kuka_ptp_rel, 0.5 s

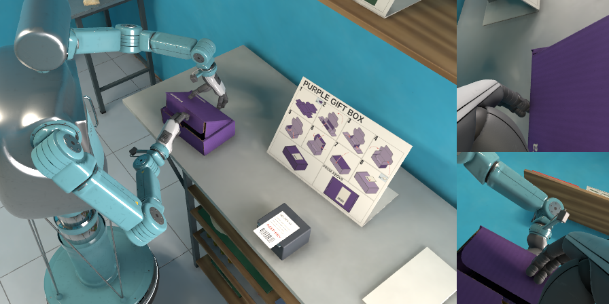R joints 41 24 -91 101 -76 -45 123, 423 91 893, 58 65 -49, 48 22 85, 45, tips 15 16 124, 21 77 125, 4 76 125. L joints 71 27 -66 76 59 -88 21, 538 179 890, -43 22 -88, -82 30 48, 96, tips 15 11 123, 21 -100 126, 4 -107 125. Torso joints 314. Base. Camera 221 -1121 2091, 20 64 -74, 95 -30 -1

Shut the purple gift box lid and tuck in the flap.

R: PTP_REL {A1 -1.33, A2 0.13, A3 -0.39, A4 -1.27, A5 0.02, A6 0.47, A7 0.69}
R: GRIP(45.9)
R: SET_middle({middle_x -1.1, middle_y -0.6, middle_z -0.3})
L: PTP_REL {A1 -3.10, A2 3.89, A3 -0.15, A4 9.60, A5 -5.93, A6 3.43, A7 7.70}
L: GRIP(81.5)
L: SET_thumb({thumb_x 0.4, thumb_y 0.6, thumb_z -1.1})
